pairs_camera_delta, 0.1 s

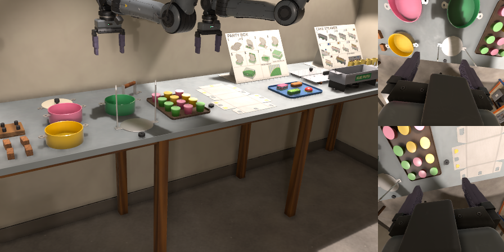R 85 -348 1744, -4 91 41, 88 -16 45, 94. L -318 -301 1522, -4 91 41, 88 -16 45, 94. Base. Camera 1469, 4 -91 -41

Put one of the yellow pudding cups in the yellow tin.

R: position x=-1 y=-1 z=+0 | L: position x=-1 y=-1 z=+0 | base forward=+56 left=+2 turn_left=-1.4
